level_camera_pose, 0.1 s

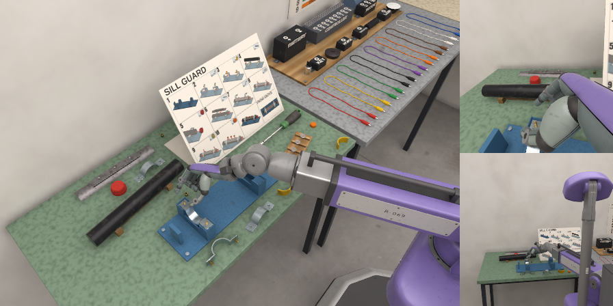R -141 830 571, -55 67 -50, -70 -5 71, 22, tips 15 19 122, 15 76 123, 7 36 83, -9 31 78, -18 32 69. Base. Camera 929, -2 75 66, 100 2 0
R465707393445567450430495571022t500500500i500500500m500500500r500500500l500500500 B500500500

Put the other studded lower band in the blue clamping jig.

R465707392445567450429494570022m500501502l500500501
